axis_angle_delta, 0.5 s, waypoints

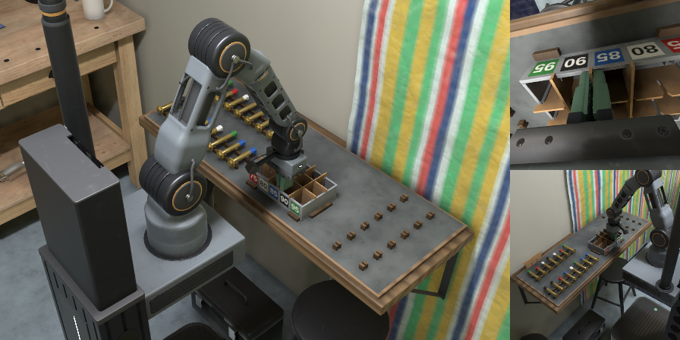R 388 -10 75, 0 0 -100, -2 100 0, 2. Base. Camera -513 -939 1216, 50 58 -65, 76 -65 1

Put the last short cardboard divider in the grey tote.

position: -0.4 0.2 3.0; rotation: 0.84 0.45 -0.31 0.1; gripper: 1.7
